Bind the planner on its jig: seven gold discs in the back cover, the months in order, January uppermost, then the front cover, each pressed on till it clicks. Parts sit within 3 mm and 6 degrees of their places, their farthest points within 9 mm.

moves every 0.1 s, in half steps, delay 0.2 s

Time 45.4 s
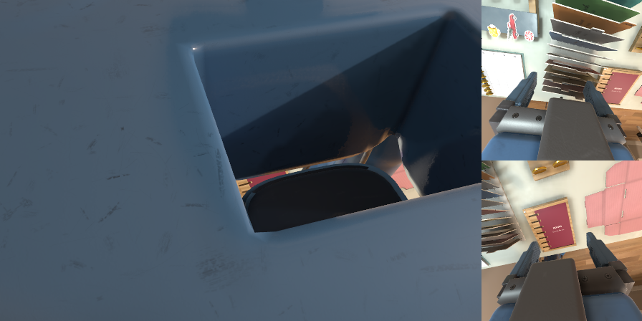C550 R538708451500600500596500529094e558674377 L457709443500600500596500528094e458669366

hold
B499499502
B498496509
B495491518
B493486527
B491481535
B489477543
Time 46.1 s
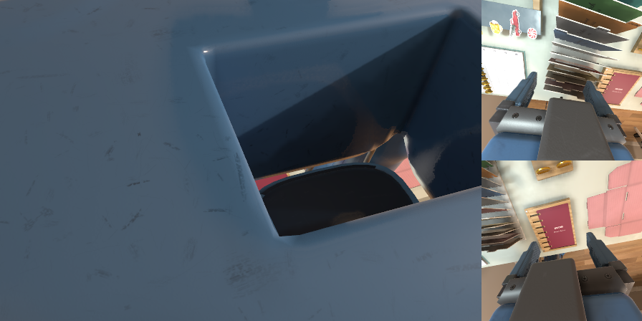C550 R535709451500600500594500533094e559674378 L455709440500600500594500533094e460669362

B487474550
B486471557
B485467563
L500500500 B484464569
B483462573
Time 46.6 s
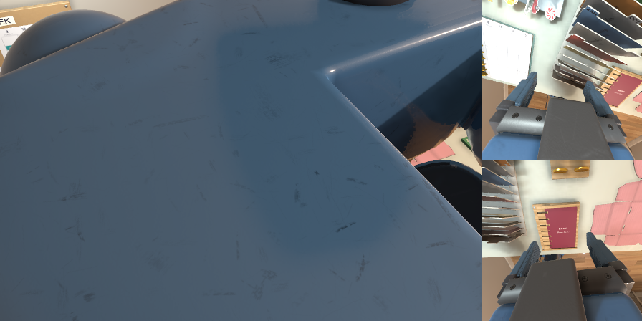C550 R527708451500600500586500552094e565674384 L451709423500600500586500551094e471669348

B482461576
B482459578
B482458580
B481458581
B481458581
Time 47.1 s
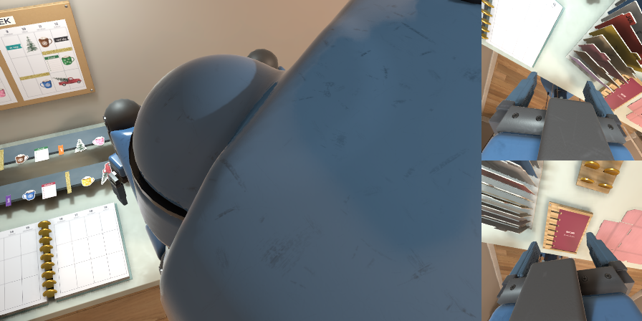C550 R515708447500600500567500574094e571674395 L450709399500600500567500574094e491669333

B482458580
B482460577
B483462573
B484464569
B485467564
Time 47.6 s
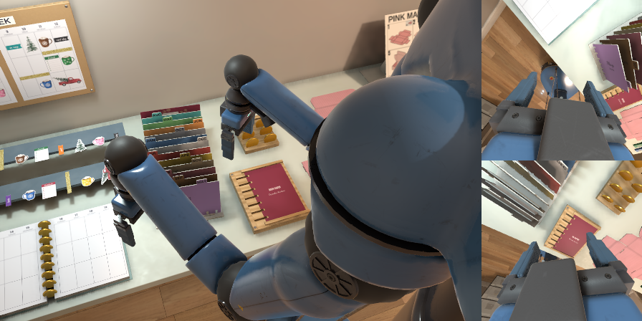C550 R505708441500600500542500591094e573674407 L457709375500600500542500591094e515669324

B486471558
B487474551
B489477544
B490481537
B493486528
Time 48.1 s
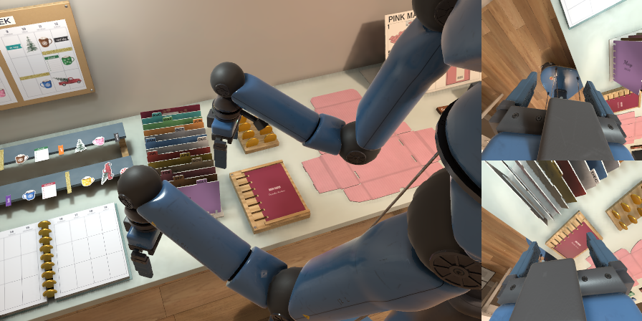C550 R499708435500600500522500598094e572674416 L466709360500600500522500598094e533669323

B495491519
B497495511
hold
hold
hold
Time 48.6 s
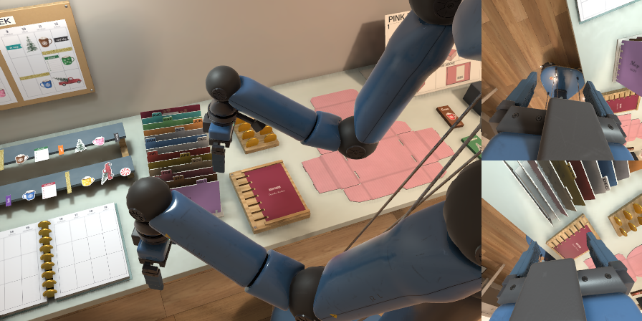C550 R497709432500600500515500599094e572674418 L469709356500600500516500599094e539669323

hold
hold
R504500507500510500460
R505502511501520502460
R505504515499528503460
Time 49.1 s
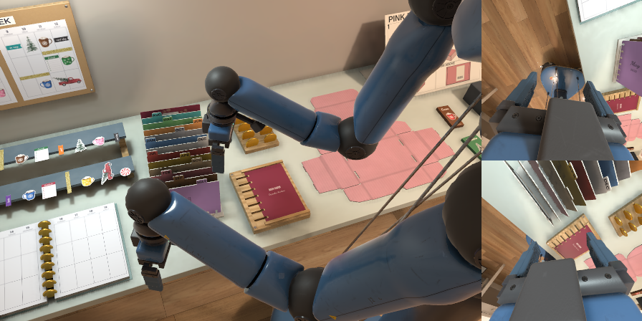C550 R497709433500600500518500598094e572674418 L469709356500600500516500599094e539669323

R507504519499534503460
R509504522501536502460
R510504524502538504461
R511506526500538504500
R511506526499538503500
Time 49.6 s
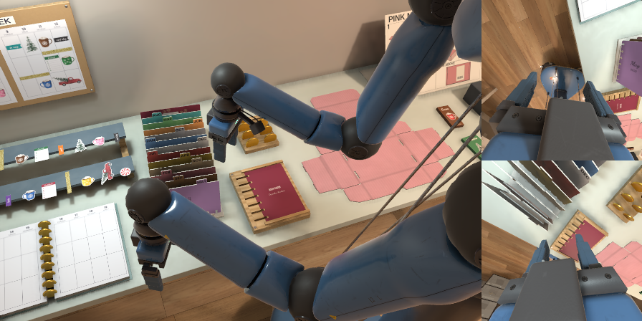C550 R499710438497600501548501588054e575674418 L469709356500600500516500599094e539669323

R511506526500538500500
R511506526500538500500
R511506528500538500500
R511506528499538498500
R513506527499538498500
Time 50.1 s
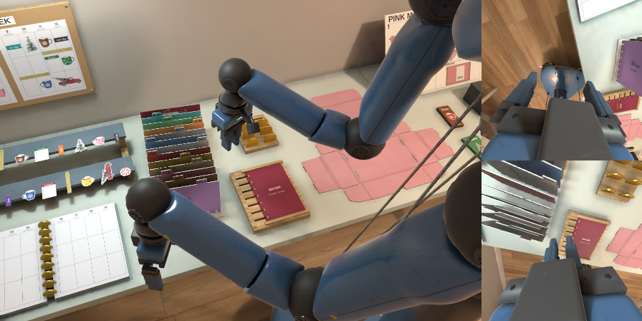C550 R502712445497600501576502565018e577674419 L469709356500600500516500599094e539669323

R513506527499536498500
R513508527499536498500
R511508526499538498500
R511508526499538498500
R513508527500538500500
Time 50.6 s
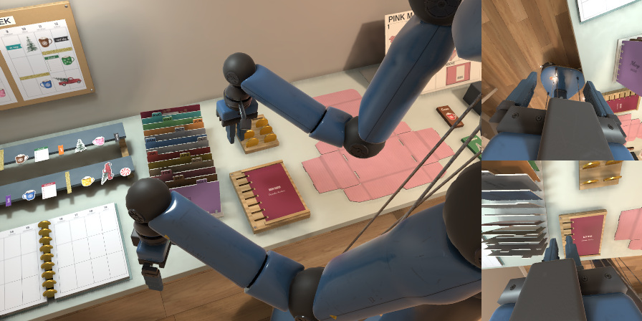C550 R505714453499600501594501533018e577674420 L469709356500600500516500599094e539669323

R513510527500538500500
R513512527499538498500
R511512528499538498500
R511512526500536500500
R511514526500536500500
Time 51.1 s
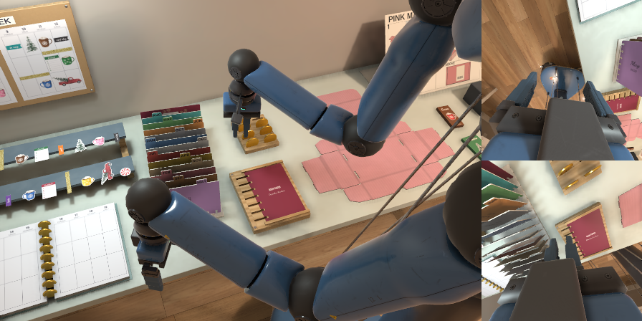C550 R509717460500600500600500497018e576674421 L469709356500600500516500599094e539669323

R512514525500538500500
R511514528500538500500
R511516528500538500500
R511516528502538499500
R513518527502538499500
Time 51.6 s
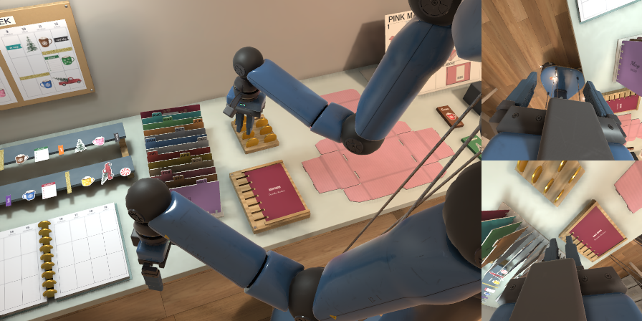C550 R512721468500600499593500462018e576674422 L469709356500600500516500599094e539669323

R511518526500538500500
R512518525500538500500
R511518526500538500500
R511520526500538500500
R511522526500536500500
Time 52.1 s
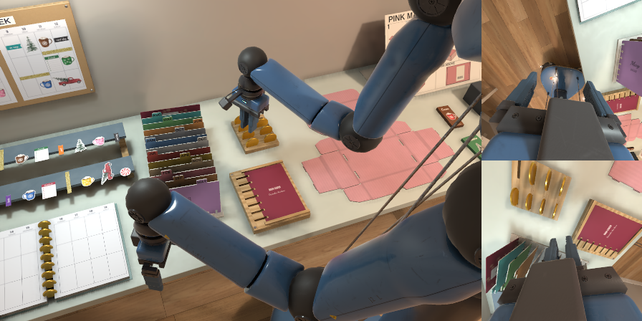C550 R515726475500600499573499431018e576674424 L469709356500600500516500599094e539669323

R512522525503536501500
R511522522502534499500
R510524520500532500500
R506528517500528500500
R506532513500524500500
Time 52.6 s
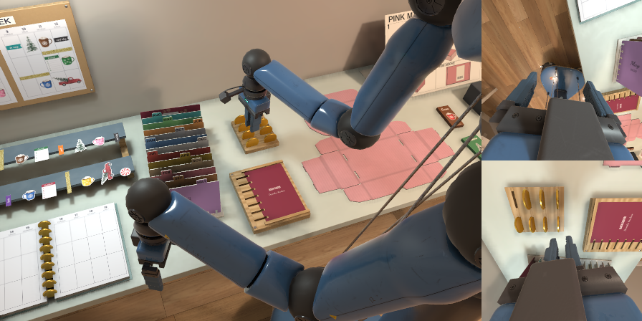C550 R518733482500600500546500411018e575674426 L469709356500600500516500599094e539669323

R504534507
R501534502
R500524500
R499512498
hold
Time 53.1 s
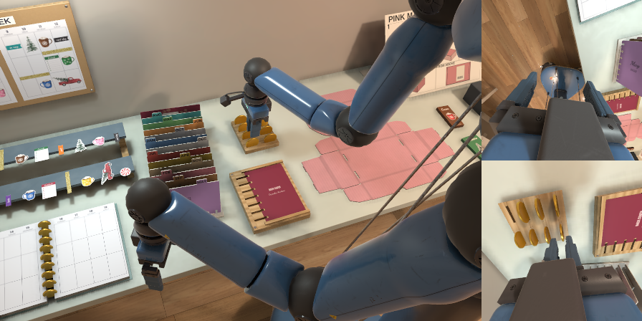C550 R519742484500600500536499407018e574673427 L469709356500600500516500599094e539669323

hold
R500498500500502500500
hold
hold
R500520500
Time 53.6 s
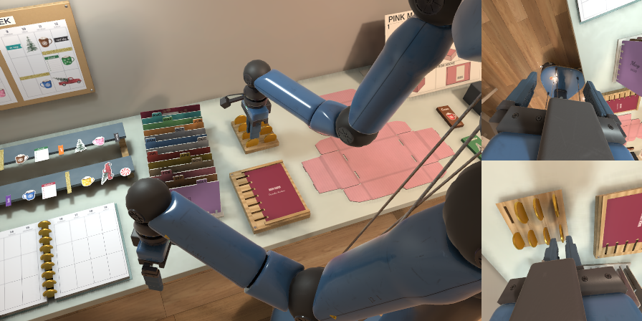C550 R518742483500600500535500406018e574673427 L469709356500600500516500599094e539669323

R500540500
R500548500
R500544500
R500526500501502502500
hold
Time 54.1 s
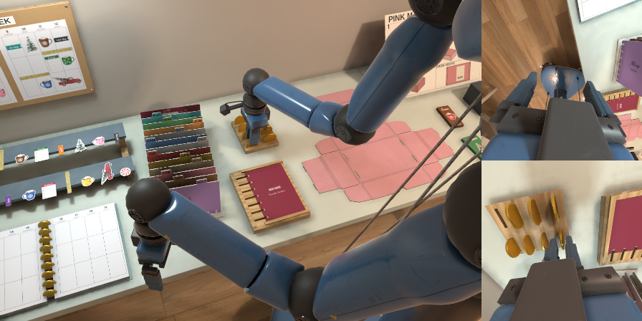C550 R518752483500600499535499406018e573673429 L469709356500600500516500599094e539669323

hold
R502498499500500500482
hold
R500500500
hold
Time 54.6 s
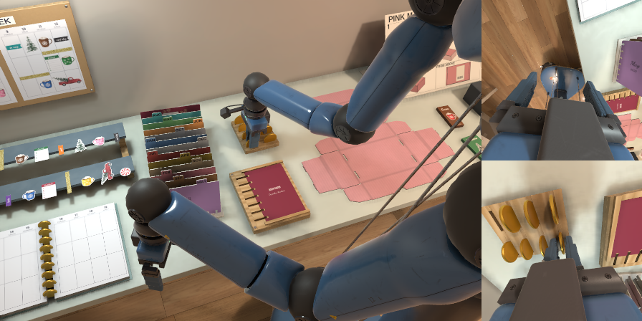C550 R518752483500600500535500406018e573673429 L469709356500600500516500599094e539669323

hold
hold
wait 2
R500486500
R500472500
R500454500
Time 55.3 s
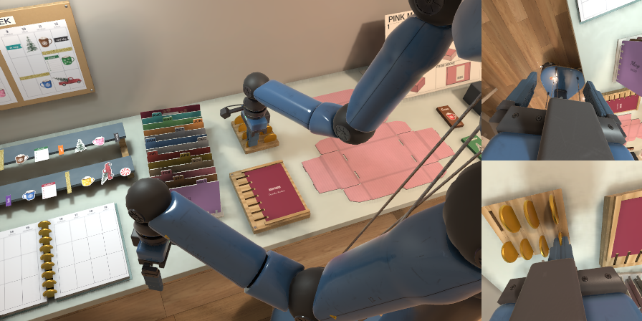C550 R518751484500600500535500406004e573673428 L469709356500600500516500599094e539669323

R500440496
R496442473
R490454447
R483470426
R482482413
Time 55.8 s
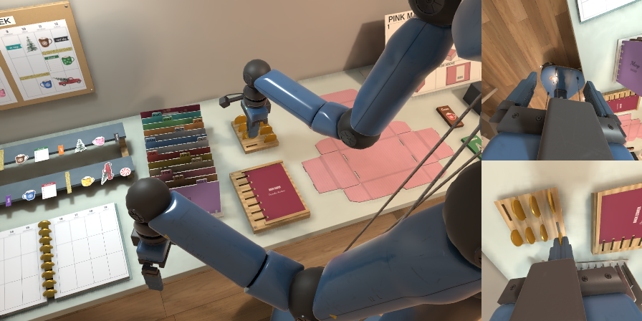C550 R517738478500600500535500406004e576674424 L469709356500600500516500599094e539669323

R482496409
R483508410
R484520423
R486530440500498500500
R491542464
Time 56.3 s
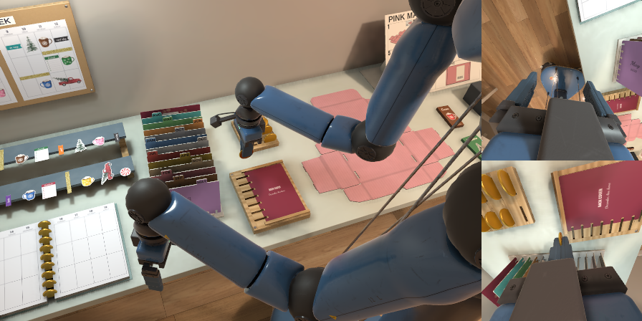C550 R512738454500600500535500406004e583675417 L469709356500600500516500599094e539669323

R498550487
R500536500
R501516502
hold
hold
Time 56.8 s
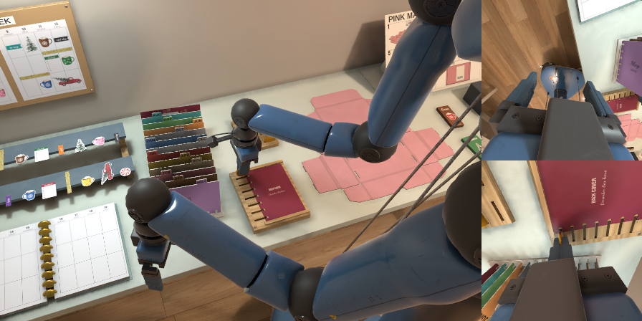C550 R511747450500600500535500406004e583675417 L469709356500600500516500599094e539669323

hold
hold
R497510499
R497520499
R500526500498502501500
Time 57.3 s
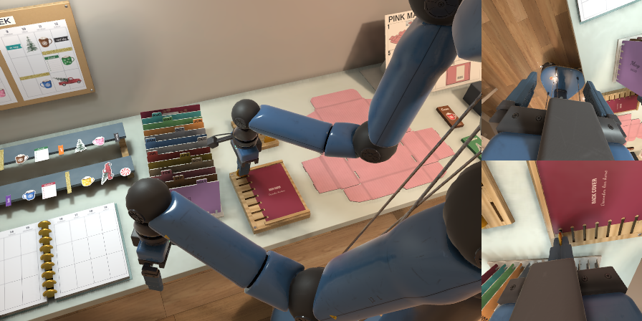C550 R511748450500600500535500406004e582675417 L469709356500600500516500599094e539669323

R500526500
R500524500500500500500
R500530500
R500532500
hold
